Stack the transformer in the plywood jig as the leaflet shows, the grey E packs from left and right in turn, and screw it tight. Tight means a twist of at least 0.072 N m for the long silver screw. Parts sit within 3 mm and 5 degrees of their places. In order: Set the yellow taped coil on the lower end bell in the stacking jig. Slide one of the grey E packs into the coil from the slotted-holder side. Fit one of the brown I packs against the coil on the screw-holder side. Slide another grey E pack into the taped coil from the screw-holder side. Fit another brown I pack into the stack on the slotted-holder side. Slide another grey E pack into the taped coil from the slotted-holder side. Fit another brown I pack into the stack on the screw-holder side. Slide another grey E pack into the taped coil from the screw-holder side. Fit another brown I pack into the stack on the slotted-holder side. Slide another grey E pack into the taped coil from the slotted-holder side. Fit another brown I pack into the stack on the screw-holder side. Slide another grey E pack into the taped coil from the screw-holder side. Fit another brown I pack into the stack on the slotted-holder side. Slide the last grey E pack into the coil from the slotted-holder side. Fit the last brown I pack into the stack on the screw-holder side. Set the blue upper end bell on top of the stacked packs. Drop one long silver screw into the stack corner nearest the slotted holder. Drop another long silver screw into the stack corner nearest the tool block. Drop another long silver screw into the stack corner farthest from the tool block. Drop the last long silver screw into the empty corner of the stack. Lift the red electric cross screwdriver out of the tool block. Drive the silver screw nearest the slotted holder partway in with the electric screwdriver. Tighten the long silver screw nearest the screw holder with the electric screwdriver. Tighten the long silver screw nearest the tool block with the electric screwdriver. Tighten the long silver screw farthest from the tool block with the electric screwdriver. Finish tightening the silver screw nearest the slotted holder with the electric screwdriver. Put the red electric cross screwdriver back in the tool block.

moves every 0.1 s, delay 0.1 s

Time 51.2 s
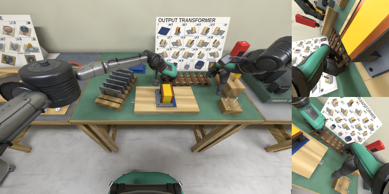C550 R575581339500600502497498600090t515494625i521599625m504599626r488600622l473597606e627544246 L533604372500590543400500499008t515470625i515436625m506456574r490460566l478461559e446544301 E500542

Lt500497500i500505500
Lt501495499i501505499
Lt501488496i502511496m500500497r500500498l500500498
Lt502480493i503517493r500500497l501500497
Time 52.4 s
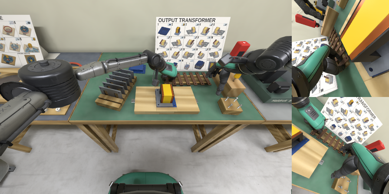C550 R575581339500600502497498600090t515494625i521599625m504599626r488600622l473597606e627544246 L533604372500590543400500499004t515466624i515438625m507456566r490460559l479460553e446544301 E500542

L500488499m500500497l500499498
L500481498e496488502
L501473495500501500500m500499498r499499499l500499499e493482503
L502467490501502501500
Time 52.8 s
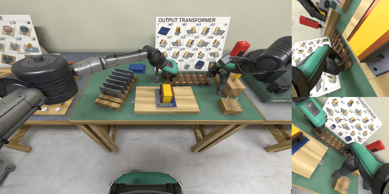C550 R575581339500600502497498600090t515494625i521599625m504599626r488600622l473597606e627544246 L534596371500590543400500500004t515466624i515438625m507456563r490459557l478459551e444539301 E500542

L504463482502503501500
L507461474503504502500r500498499
L510462467503506502500
L512463464502507503500e493474498
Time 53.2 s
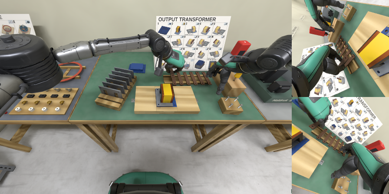C550 R575580338500600502497498600090t515494625i521599625m504599626r488600622l473597606e627544246 L536580360501588547400497506005t515466624i515438625m507455563r490457556l478458551e439529302 E500542

L515466462500509503500e498477498
L516470461499510502500e502483499
L516481460496511502500e503491499
L514492460494509501500e504497500
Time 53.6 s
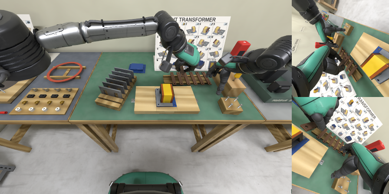C550 R575580339500600502497498600090t515494625i521599625m504599626r488600622l473597606e627544246 L543568344504589545402494520005t515466624i515438625m507455563r490457556l478458551e439521301 E500542

L509508461494505500500e498502500
L501523464495500499500e492506500
L492534470497493498500e486507499
L486539474499489497500e483505498
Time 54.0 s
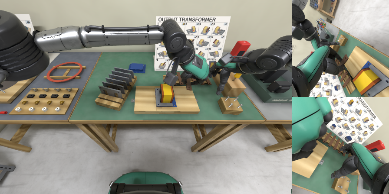C550 R575580338500600502497498600090t515494625i521599625m504599626r488600622l473597606e626544246 L544577328505592539402496520005t515466624i515438625m507455563r490457556l478458551e436523301 E500542

L484538477501488497500
L485533481502488498500
L489523487502491499500
L493513493501494499500
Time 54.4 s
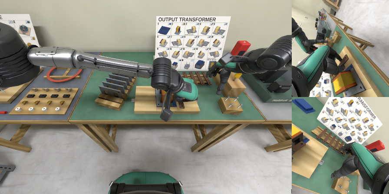C550 R575580338500600502497498600090t515494625i521599625m504599626r488600622l473597606e627544246 L537591320501591542400499504005t515466624i515438625m507455563r490457556l478458551e430527300 E500542

L497505497
L499501499
hold
hold
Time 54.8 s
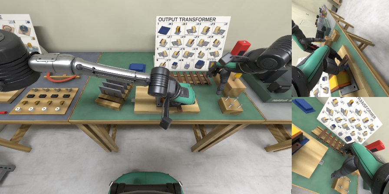C550 R575580338500600502497498600090t515494625i521599625m504599626r488600622l473597606e627544246 L536592320501591542400500502005t515466624i515438625m507455563r490457556l478458551e429528300 E500542

hold
hold
L500499500501500500500
hold
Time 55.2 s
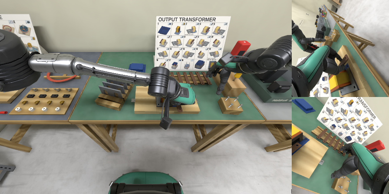C550 R575580338500600502497498600090t515494625i521599625m504599626r488600622l473597606e627544246 L536592320501591542400500502005t515466624i515438625m507455563r490457556l478458551e429528300 E500542

hold
L500501500
L499502500500501499500
L499505500500502498500
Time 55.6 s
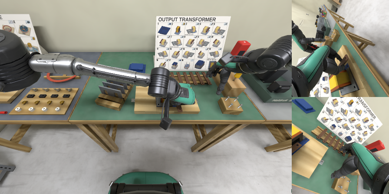C550 R575580338500600502497498600090t515494625i521599625m504599626r488600622l473597606e627544246 L536593320501590543400500503005t515466624i515438625m507455563r490457556l478458551e429529300 E500542

L498508500500502498500
L498510500500502498500
L499511500
L500511500
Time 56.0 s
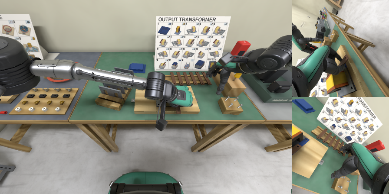C550 R575580338500600502497498600090t515494625i521599625m504599626r488600622l473597606e627544246 L536597320505590542400503505005t515466624i515438625m507455563r490457556l478458551e428532300 E500542

L500509500
L500505500
L500502500
hold
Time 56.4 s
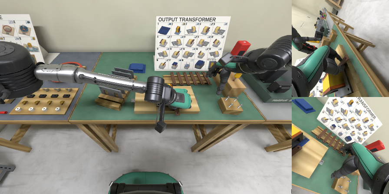C550 R575580339500600502497498600090t515494625i521599625m504599626r488600622l473597606e627544246 L536599320505590542400503505004t514466624i515438625m507455563r490457556l478458551e428534300 E500542

hold
L500500500
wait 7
Lt502486496i502514496
Lt501496499i501504499
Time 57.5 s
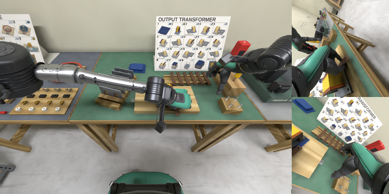C550 R575580338500600502497498600090t515494625i521599625m504599626r488600622l473597606e627544246 L536599320505590542400503505004t514466624i515438625m507455563r490457556l478458551e428534300 E500542

Lt500501500i500499500
Lt500502500
Lt500502500i500499500
Lt500503500i500499500
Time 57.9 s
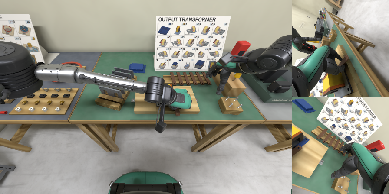C550 R575580338500600502497498600090t515494625i521599625m504599626r488600622l473597606e627544246 L536599320505590542400503505007t514468624i515436626m507455563r490457556l478458551e428534300 E500542

Lt500507500i500496500m500500502r500501502l500501501
Lt501508500i500497500m500502504r500502504l500502504
Lt501507500m500502508r500501503l501503504
Lt501505500m500501507r500501506l501501505
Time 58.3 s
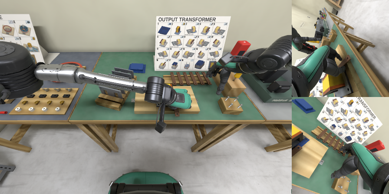C550 R575580338500600502497498600090t515494625i521599625m504599626r488600622l473597606e627544246 L536599320505590542400503505014t515474624i515433625m507456566r490459559l478460553e428534300 E500542

Lt500501500m500500503
Lt500498500m499500502l500500503
Lm499500502r500500502
L500500500r500500502l500500502
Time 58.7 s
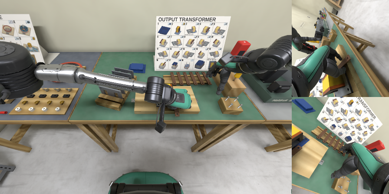C550 R575580338500600502497498600090t515494625i521599625m504599626r488600622l473597606e627544246 L536599320505590542400503505015t515475624i515432626m506457572r490459564l478461558e428534300 E500542

Lm500500502
L500497498m500499502
L500494494r500501501
L499493487500499500500
L499494480500498500500
